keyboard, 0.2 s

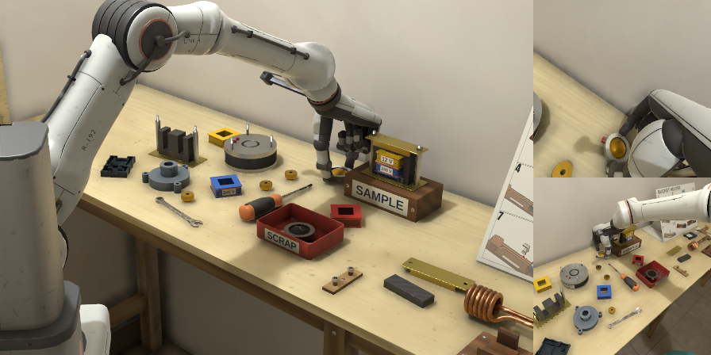R 153 774 1663, 0 100 1, 68 -1 73, 30, tips 21 31 176, 22 103 178, 9 62 92, -14 58 82, -31 59 74. Base. Camera 799, 0 43 90, 100 -1 0

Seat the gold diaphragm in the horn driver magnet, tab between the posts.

> r3 x15 middle 0 1 -1
